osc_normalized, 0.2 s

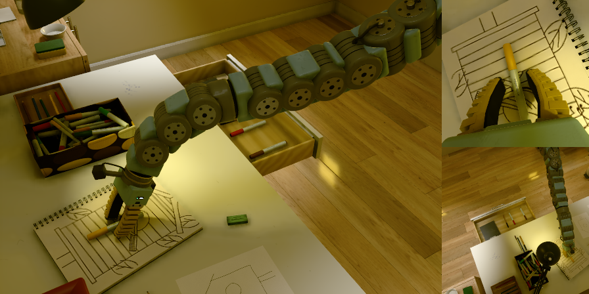R 252 791 121, -1 50 -87, 100 2 0, 40. Camera -459 907 947, 66 -36 -66, -49 -87 -1

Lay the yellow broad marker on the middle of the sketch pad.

[-0.002, -0.005, 0.033, 0.000, 0.000, 0.000, 0.14]
